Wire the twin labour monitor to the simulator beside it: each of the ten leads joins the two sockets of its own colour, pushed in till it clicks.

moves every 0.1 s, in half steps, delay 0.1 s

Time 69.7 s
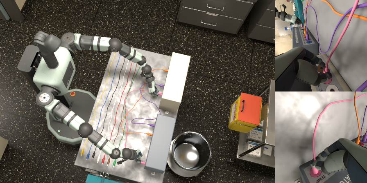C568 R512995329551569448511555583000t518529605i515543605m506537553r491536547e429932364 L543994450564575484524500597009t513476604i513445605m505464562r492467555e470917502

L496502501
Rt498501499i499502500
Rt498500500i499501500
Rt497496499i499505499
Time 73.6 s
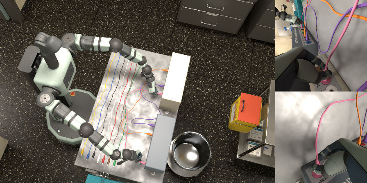C568 R512996329551569448511554583009t513524604i513555605m505537562r492534555e430927365 L543994450564575484524500597002t516473605i514454605m506463555r492465549e470915503

R453460511505530488500t500500501 L450458530499476498500t500503500i500498500m500500501r500500501
R452470513506542484500 L445460542502462499500t499505500i499491500m500501504r500501504
R454476513505550482500 L445466556502452499500t498504500m500500505r500501505
R453482511507552481500 L448476568502448499500t497502500r500501505
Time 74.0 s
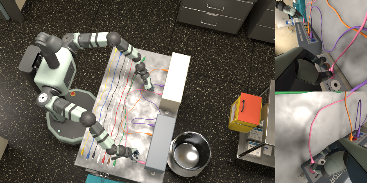C568 R504988331546566441531550581008t513525605i513555605m505537562r492534555e435904376 L535986457567574495507500600006t516476605i514452605m506463556r492465550e466896503

R453486511507552481500 L456484574502448499500t498499500i499497500m500499503
R453488511507552479500 L463490578503448497500t498498500r500500502
R453492511507550479500 L468496581503448497500t499498500m500500502
R453496509507550479500 L473502584501446498500r500500501e489484505
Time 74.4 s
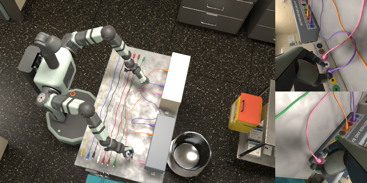C568 R494985332531564429566539564009t513525605i513555605m505537562r492534555e434892385 L526982473564573522469499595010t513477605i513446605m506463560r492466554e460883505

R452500507507552479500 L478504587501446498500t500499500
R452506507507554479500 L485510589502446499500m500500501
R454510504507552479500 L489514588502446499500
R455518502507552479500 L492520587502446499500
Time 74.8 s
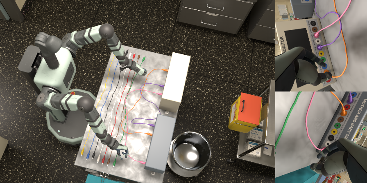C568 R484985334513564424590525536009t513525605i513555605m505537562r492534555e433887391 L521983492552572545435499576009t513476605i513446605m506463561r492466555e458881506

R460522498507552479500 L498524585503446497500
R466528497507552479500 L502528582503448497500e527548493
R472534495505552480500 L506532575501450498500e527550499
R480536495504544482500 L508530562501458498500e523550500
